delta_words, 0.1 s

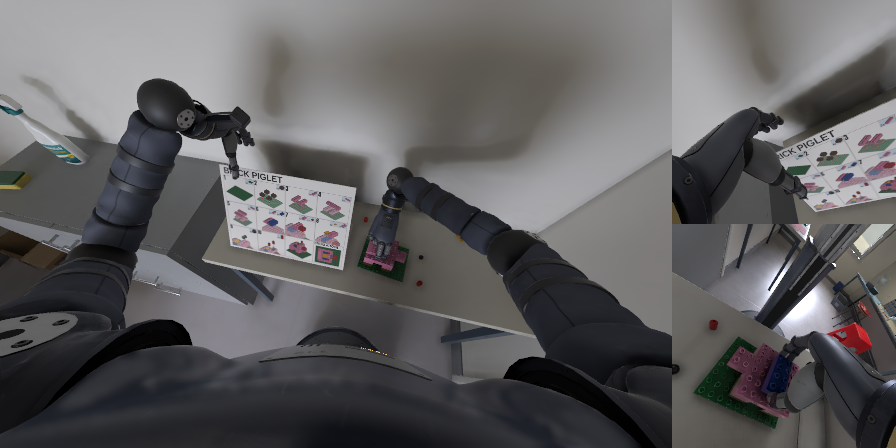R 155 658 318, 1 100 -1, -35 -1 -94, 58, tips 15 10 124, 24 83 125, 7 84 125, -10 42 56, -22 42 51. L -237 397 441, 0 100 0, -9 0 -100, 96, tips 15 12 123, 21 -106 124, 4 -106 125, -13 -107 122, -28 -104 102. Base. Camera 1508, 0 85 52, 100 0 0

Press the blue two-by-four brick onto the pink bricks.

R left 1 down 4 close 16t504546487i499476496m499478495r500501500l500500500 L right 0 B500500500
